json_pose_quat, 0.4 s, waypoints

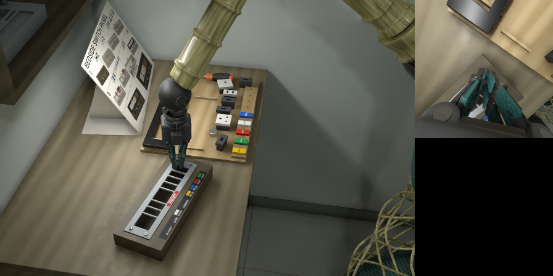R 732 -397 845, 1 0 -100, -96 27 -1, 7. Base. Camera 1052 649 1868, -28 -70 -65, -93 36 0
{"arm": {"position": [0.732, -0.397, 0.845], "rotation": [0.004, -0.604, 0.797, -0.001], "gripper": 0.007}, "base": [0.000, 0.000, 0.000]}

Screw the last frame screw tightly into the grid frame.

{"arm": {"position": [0.738, -0.400, 0.843], "rotation": [0.004, -0.208, 0.978, -0.001], "gripper": 0.000}}
